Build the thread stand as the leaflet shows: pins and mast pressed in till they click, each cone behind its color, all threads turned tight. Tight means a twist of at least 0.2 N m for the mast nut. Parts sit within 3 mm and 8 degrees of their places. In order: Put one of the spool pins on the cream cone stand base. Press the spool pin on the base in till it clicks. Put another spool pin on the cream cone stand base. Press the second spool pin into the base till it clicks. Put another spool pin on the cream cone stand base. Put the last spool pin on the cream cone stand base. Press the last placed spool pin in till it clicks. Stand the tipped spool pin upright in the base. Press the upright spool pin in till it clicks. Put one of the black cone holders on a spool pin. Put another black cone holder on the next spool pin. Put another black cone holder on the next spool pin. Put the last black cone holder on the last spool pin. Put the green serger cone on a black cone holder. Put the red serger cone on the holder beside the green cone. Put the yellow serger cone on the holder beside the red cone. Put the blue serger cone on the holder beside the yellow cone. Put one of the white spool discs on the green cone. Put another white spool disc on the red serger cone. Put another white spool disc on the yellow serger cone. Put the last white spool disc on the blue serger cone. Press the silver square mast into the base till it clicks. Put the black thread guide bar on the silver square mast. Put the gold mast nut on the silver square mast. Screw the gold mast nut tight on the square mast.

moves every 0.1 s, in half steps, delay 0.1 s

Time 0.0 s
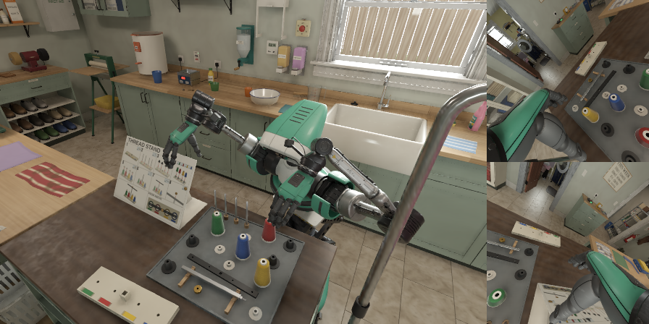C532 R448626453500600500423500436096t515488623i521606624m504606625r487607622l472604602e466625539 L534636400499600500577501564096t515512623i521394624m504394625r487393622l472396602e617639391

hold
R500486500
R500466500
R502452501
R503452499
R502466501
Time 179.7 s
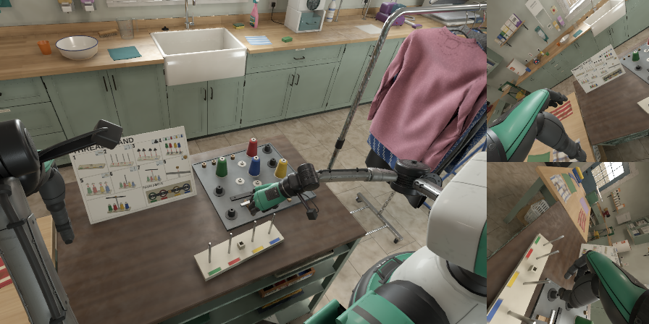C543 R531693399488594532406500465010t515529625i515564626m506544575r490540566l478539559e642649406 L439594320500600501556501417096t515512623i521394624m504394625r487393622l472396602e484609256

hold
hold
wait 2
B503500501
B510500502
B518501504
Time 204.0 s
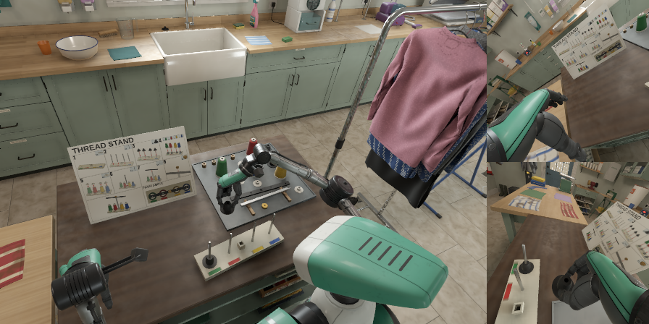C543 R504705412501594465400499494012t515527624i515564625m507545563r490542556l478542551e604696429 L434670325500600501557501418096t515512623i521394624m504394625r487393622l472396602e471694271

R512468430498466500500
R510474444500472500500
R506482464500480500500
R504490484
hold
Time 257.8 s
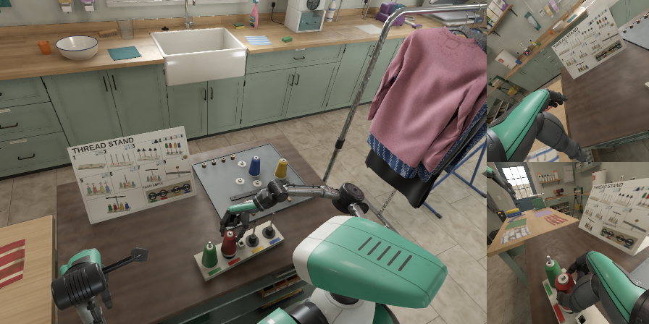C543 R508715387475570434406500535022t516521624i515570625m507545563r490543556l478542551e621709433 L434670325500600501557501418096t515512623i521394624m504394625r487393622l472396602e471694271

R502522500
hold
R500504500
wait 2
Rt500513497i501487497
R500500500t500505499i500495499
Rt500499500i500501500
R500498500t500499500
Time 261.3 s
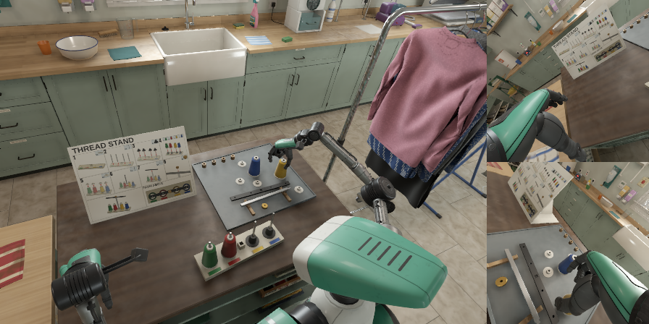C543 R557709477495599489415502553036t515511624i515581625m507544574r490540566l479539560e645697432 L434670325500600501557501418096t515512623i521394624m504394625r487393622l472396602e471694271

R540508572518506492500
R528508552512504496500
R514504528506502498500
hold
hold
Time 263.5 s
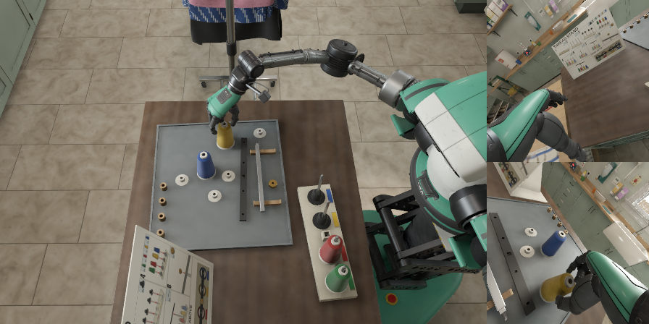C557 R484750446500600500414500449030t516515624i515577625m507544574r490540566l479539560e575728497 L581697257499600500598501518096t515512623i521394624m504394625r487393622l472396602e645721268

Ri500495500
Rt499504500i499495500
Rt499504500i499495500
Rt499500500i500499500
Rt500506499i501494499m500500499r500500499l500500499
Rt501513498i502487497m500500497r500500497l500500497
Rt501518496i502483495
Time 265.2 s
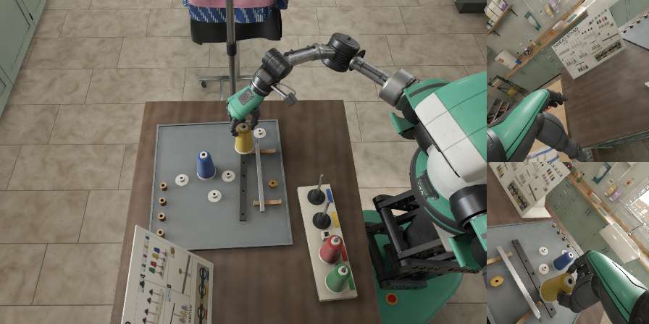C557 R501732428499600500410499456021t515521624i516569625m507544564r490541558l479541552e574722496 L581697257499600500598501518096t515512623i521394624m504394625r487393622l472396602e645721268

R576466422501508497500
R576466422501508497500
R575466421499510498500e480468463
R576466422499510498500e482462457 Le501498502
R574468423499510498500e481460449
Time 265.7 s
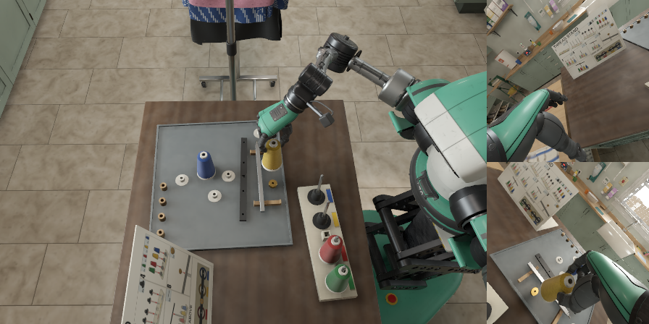C557 R520723408499600500407499464021t515521624i516569625m507545563r490542556l478541551e570716489 L581697257499600500598501518096t515512623i521394624m504394625r487393622l472396602e645722268

R574464423500508500500
R576468422500508500500
R574468423500510500500r500502499
R568468428500510500500e497446437
R555474443499506498500e509442454
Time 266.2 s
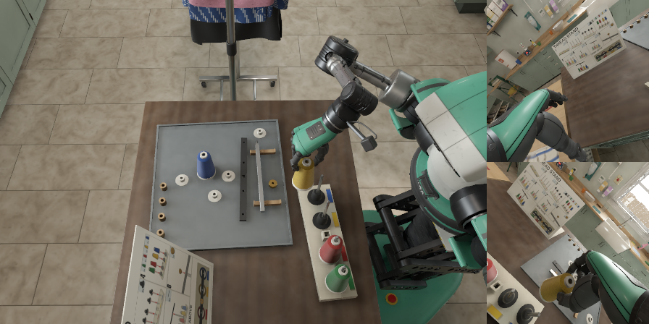C557 R540715388499600500404499472021t515521624i516569625m507545563r490543556l478541551e566706474 L581697257499600500598501518096t515512623i521394624m504394625r487393622l472396602e646721268

R541480461499504498500
R522488481
R507496492
hold
R498500501500500500500
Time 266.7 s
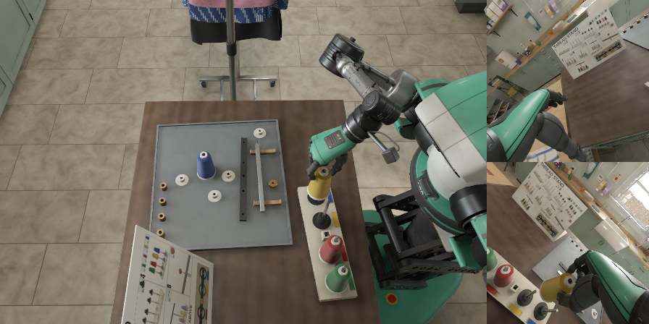C557 R547712381500600500403499475021t515521624i516569625m507545563r490543556l478541551e567697466 L581697257499600500598501518096t515512623i521394624m504394625r487393622l472396602e646721268

hold
hold
R519500484e507482492
R535506470e512470483
R538532467e506482484
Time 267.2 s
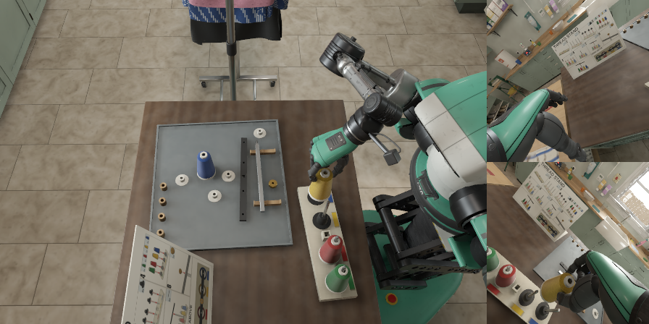C557 R548712379500600499403499475021t515521624i516569625m507545563r490543556l478541551e567696466 L580697257499600500598501518096t515512623i521394624m504394625r487393622l472396602e646721268

R527562477
R512584488
R503590496
R500576500
R501556502
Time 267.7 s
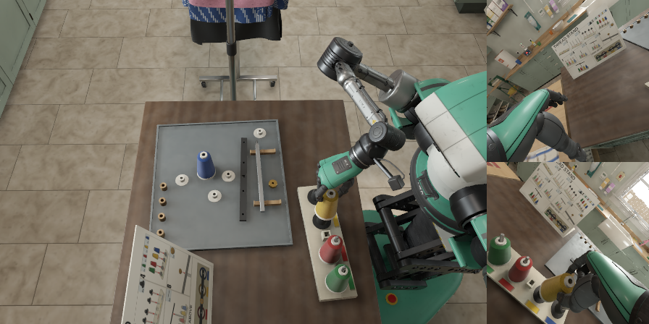C557 R553730374499600500403499475021t515521624i516569625m507545563r490543556l478541551e566698464 L580697257499600500598501518096t515512623i521394624m504394625r487393622l472396602e646721268

R503532501
R503518501
R500510500
R500510500
R500512500e501500502
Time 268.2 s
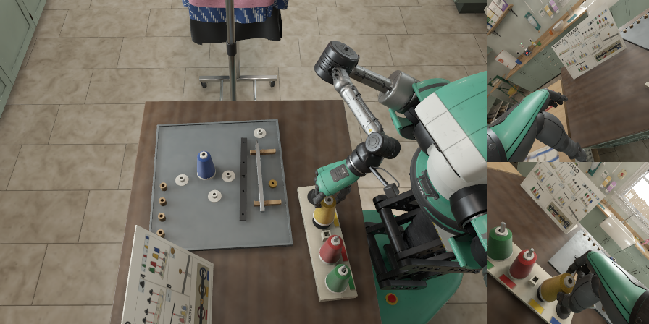C557 R553737375499600500403499475021t515521624i516569625m507545563r490543556l478541551e564702465 L581697257499600500598501518096t515512623i521394624m504394625r487393622l472396602e646721268

R501514502e500502504
R502520504e499506507
R501528506e498510505
R500530504e496512506
R501520502
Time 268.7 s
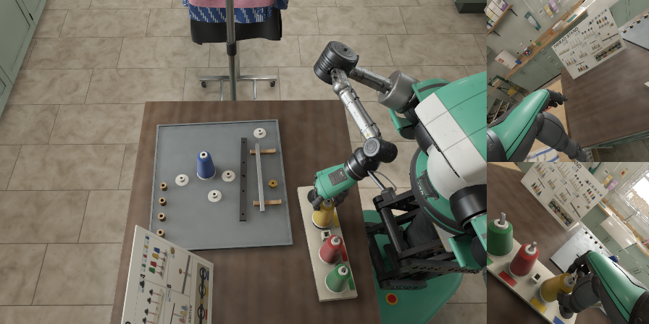C557 R553743375499600500403499475021t515521624i516569625m507545563r490543556l478541551e564704466 L581697257499600500598501518096t515512623i521394624m504394625r487393622l472396602e646721268

R503510501
R501504502t503518496i502483495
R500502500
hold
hold
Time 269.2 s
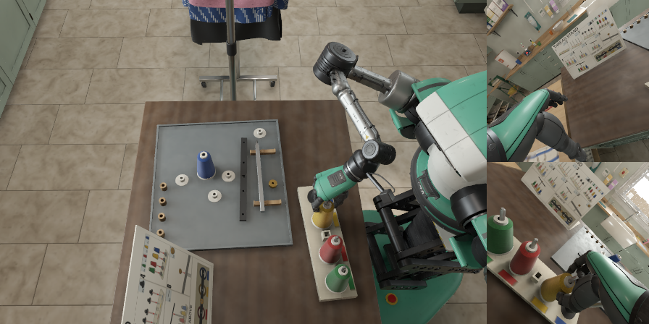C557 R553745375499600499403499475021t516520624i516569625m507545563r490543556l478541551e563705467 L581697257499600500598501518096t515512623i521394624m504394625r487393622l472396602e646721268

Rt501514497i501487497
R500500500t500505499i500496499
Rt500499500i500501500
R500498500t500499500
Rt500498500i500502500
R500494500t500498500i500502500
R500472500t500495500i500507500m500500502r500499501l500499501
R500446500t499493500i500509500m500499506l501498503
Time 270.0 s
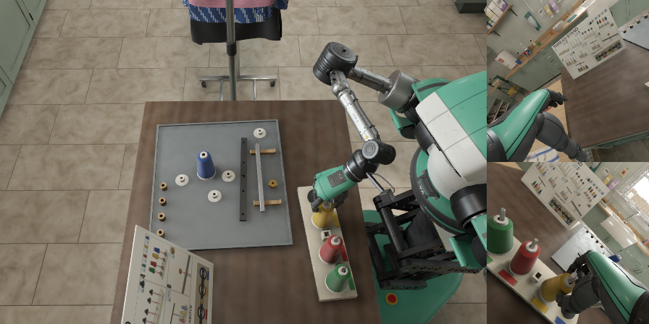C557 R553745375499600500403499475025t516518624i515572625m507545563r490543556l478541551e563705466 L581697257499600500598501518096t515512623i521394624m504394625r487393622l472396602e646721268

R503418501t499495500i500508500m500498507r500498506l500498505
R497402504m500499507r500499504
R472410515496500500500m499500505r500499507l500500502e516474515
R442432532490502498500m499501504r500499505l501500502e514492535
R416460546485502496500
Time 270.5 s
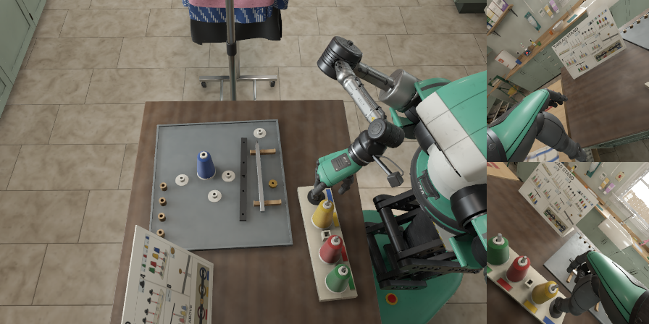C557 R551725376499600499403499475036t515511624i515582625m507543572r490541561l478539556e566698466 L581697257499600500598501518096t515512623i521394624m504394625r487393622l472396602e646721268

R402480555483502497500r500500502
R397496557483502497500r500500501l500500502
R398500556483502497500
R398506556483502497500e509534542
R398512556483502497500
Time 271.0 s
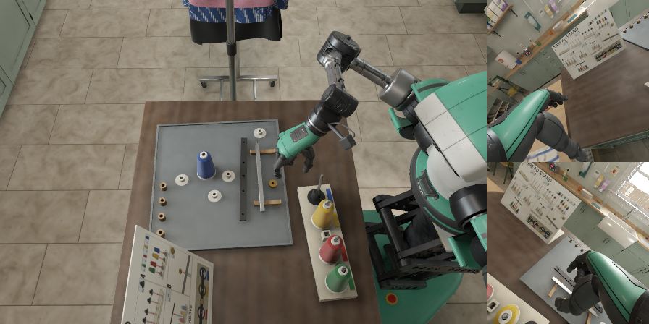C557 R527720389503599485403500477036t515511624i515582625m506544574r490540566l478539559e568706479 L581697257499600500598501517096t515512623i521394624m504394625r487393622l472396602e646721268

R397516555483504497500
R397520555483504497500
R399526554484502499500
R402530555484502499500
R404534554483504497500e496524502
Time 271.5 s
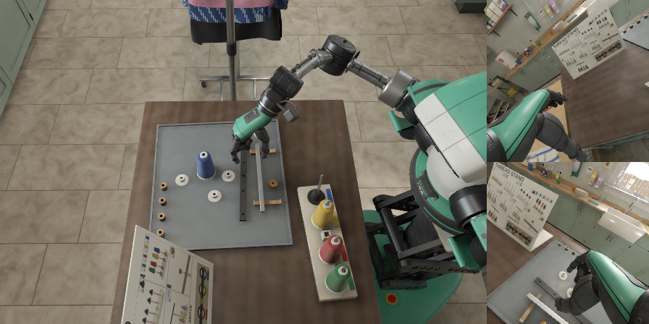C557 R501725403506595471402500478036t515511624i515582625m506544574r490540566l478539559e568715485 L581697257499600500598501517096t515512623i521394624m504394625r487393622l472396602e645721268

R403538552483504497500
R407542550484502499500
R413542545486502498500
R428536536488502499500
R450526526491502500500
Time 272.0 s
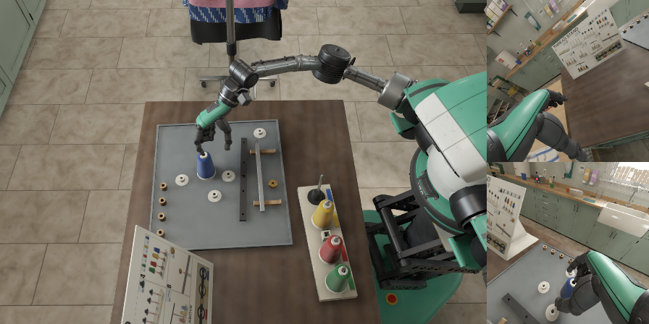C557 R477735416509590458402500480036t515511624i515582625m506544574r490540566l478539559e565721482 L581697257499600500598501518096t515512623i521394624m504394625r487393622l472396602e646721268

R475512512
R493502503
hold
hold
R499516498
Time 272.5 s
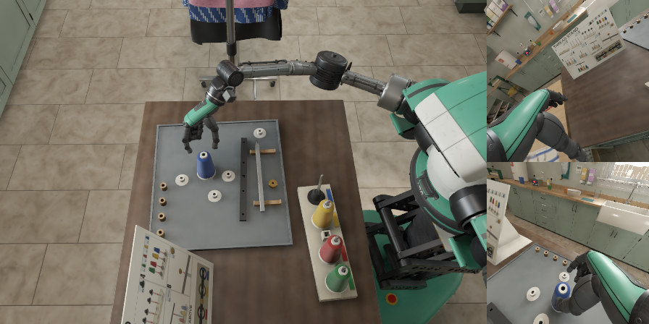C557 R470738419509588454402500481036t515511624i515582625m506544574r490540566l478539559e563723478 L581697257499600500598501518096t515512623i521394624m504394625r487393622l472396602e645721268

R499534498
R499548498
R500548500
R500540500e505512511
R502526499
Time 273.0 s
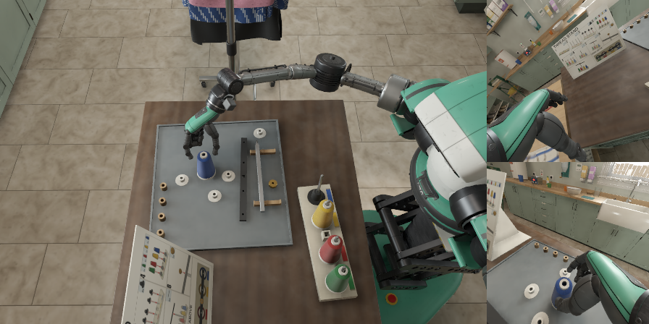C557 R470747419509588454402500481036t515511624i515582625m506544574r490540566l478539559e564727480 L581697257499600500598501518096t515512623i521394624m504394625r487393622l472396602e645721268

R500512500
R500506500
hold
hold
Rt500503500i500497500
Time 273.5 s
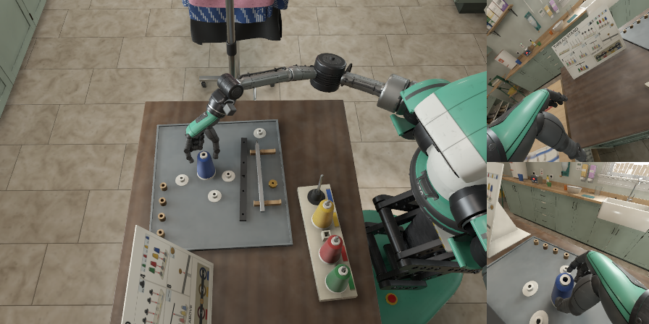C557 R470751419509588454402500481036t515511624i515582625m506544574r490540566l478539559e564728481 L581697257499600500598501517096t515512623i521394624m504394625r487393622l472396602e645721268

Rt500505500i500495500
Ri500495500
Rt500504500i500495500
Rt500504500i500495500
Rt500504500i500495500
Rt500499500i500495500
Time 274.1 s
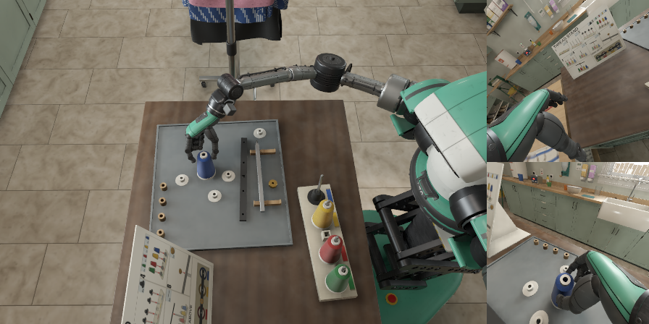C557 R470751419509588454402500481028t515517624i515575625m506544574r490540566l478539559e564728481 L581697257499600500598501518096t515512623i521394624m504394625r487393622l472396602e645721268

Ri500495500
Ri500495500
Rt500502500i500499500
Rt500509499i500493498m500500499r500500499
Rt501514498i501488497m501500497r500500497l501500497
R503496501t501510499i501491498
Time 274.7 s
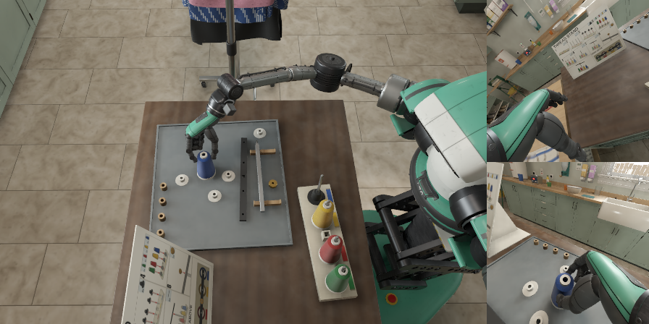C557 R470751419509588454402500481024t515517624i515570625m506544573r490540565l478539559e564728481 L581697257499600500598501518096t515512623i521394624m504394625r487393622l472396602e645721268

R503476501t501511498i501490498m500500497r500500497
R504452500m500500497r500500497l501501498
R524434491500490500500t500512498i501489497m500500497l501501498
R550430485500480500500t501512498i502488497m500500497r500500497l500501498
R574438479500472500500t501513498i502486497m500500497l500500498
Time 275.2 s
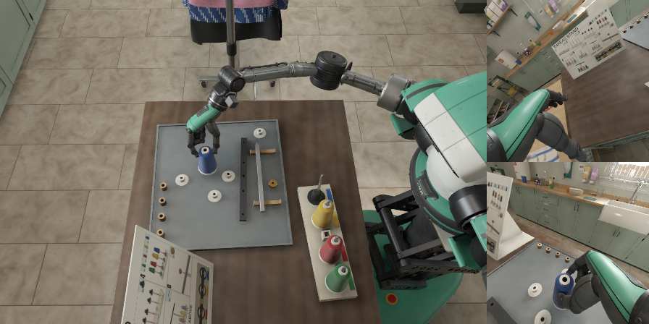C557 R473741418511588455403500476022t514519624i515569625m507544568r490540561l479540555e564725481 L581697257499600500598501518096t515512623i521394624m504394625r487393622l472396602e645721268

R587450475500466500500t502515497i502485496m500500497r500501497l500500498
R595458471500462500500t502517497i502483496m500500497l500501498e517494527
R598460469500460500500m500500497r500501498e515492524
R598458469500462500500m500501498r500501498l500501499
R598460469499462498500i502484495l500501499
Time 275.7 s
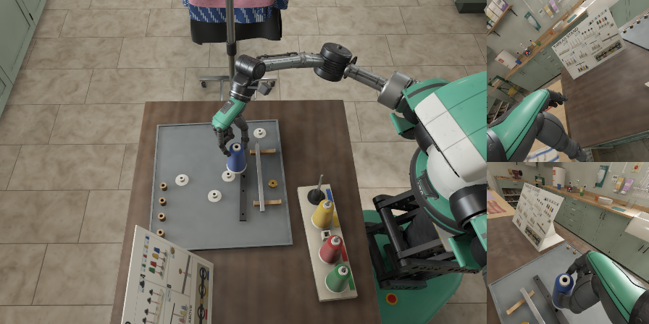C557 R494730412522589459413499451022t515519624i515568625m507544564r490541558l479541552e568723487 L581697257499600500598501517096t515512623i521394624m504394625r487393622l472396602e646721268

R597458470499460498500
R597460470499460498500r499501499
R598458469500462500500e503488501
R598458469500462500500e502486499
R597460470500462500500
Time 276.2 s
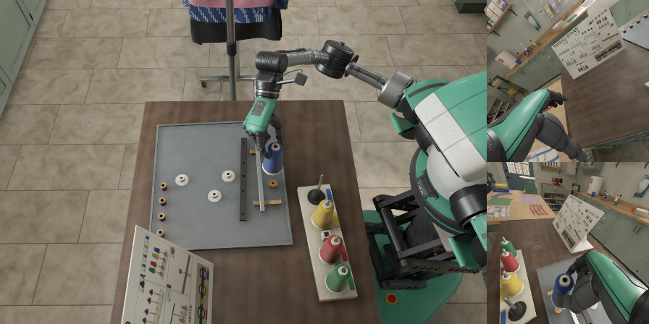C557 R521719403535589470436499423022t514519624i515568625m507545563r490542556l478542551e569722489 L580697257499600500598501518096t515512623i521394624m504394625r487393622l472396602e646721268

R588464472499464498500
R570468476499472498500
R551478483499480498500
R530488493499488498500
hold
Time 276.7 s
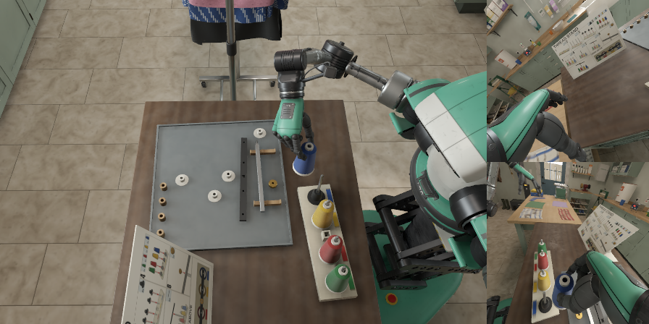C557 R539712398541588478455499411022t515519624i515568625m507545563r490542556l478542551e568719486 L581697257499600500598501518096t515512623i521394624m504394625r487393622l472396602e646721268

R500498500
hold
hold
hold
R517502494
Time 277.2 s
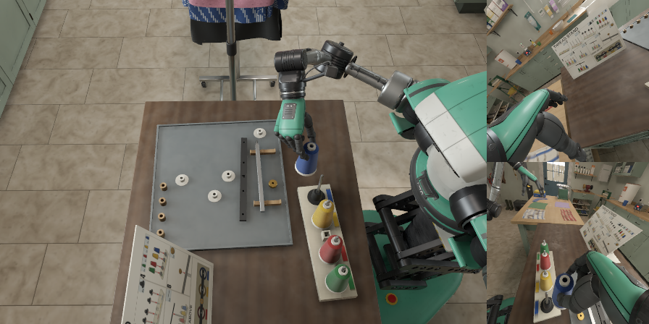C557 R540711398542588479457499410022t515519624i515568625m507545563r490542556l478542551e568719486 L581697257499600500598501518096t515512623i521394624m504394625r487393622l472396602e646721268

R535506486501500497500
R550516479500500496500
R552528478500500496500
R535552486e514518525
R513572494
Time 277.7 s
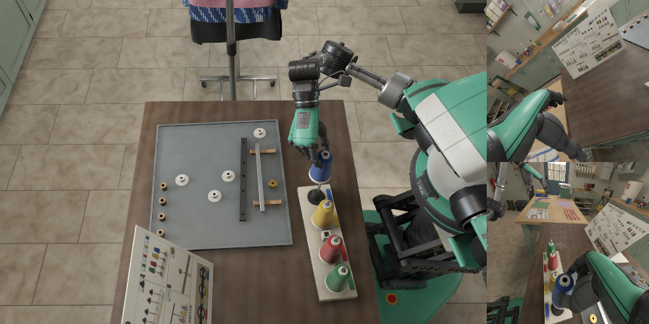C557 R550716393544587479457500410022t515519624i515568625m507545563r490542556l478542551e569721488 L581697257499600500598501518096t515512623i521394624m504394625r487393622l472396602e646721268

R500580500
R498578501
R500560500
R500544500
R500526500
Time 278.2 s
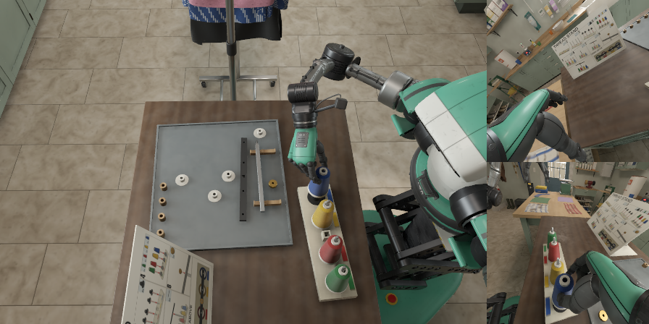C557 R550734393545587479457500410022t515519624i515568625m507545563r490542556l478542551e572729493 L581697257499600500598501518096t515512623i521394624m504394625r487393622l472396602e646721268

R500516500
R500510500
R501510502
R501510502
R500514500
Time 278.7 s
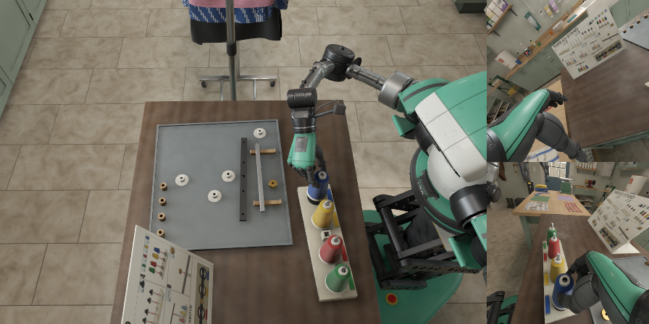C557 R550738393545587479457500409022t515519624i515568625m507545563r490542556l478542551e573731495 L581697257499600500598501518096t515512623i521394624m504394625r487393622l472396602e646721268

R502522499
R503528501
R503528501
R501522502
R501512502
